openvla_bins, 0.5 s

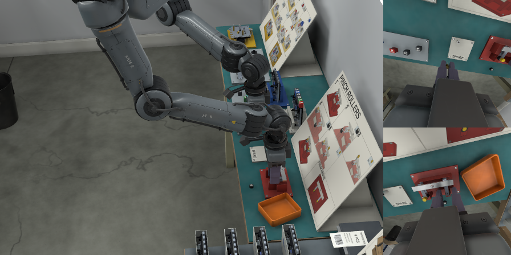R 246 146 1801, 5 80 60, 4 60 -80, 25. L 206 -16 1946, 6 79 60, 4 60 -80, 8. Base. Camera 1271, -6 -80 -60

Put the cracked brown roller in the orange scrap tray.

128 130 130 128 128 128 0 128 128 128 128 128 128 0 128 128 128
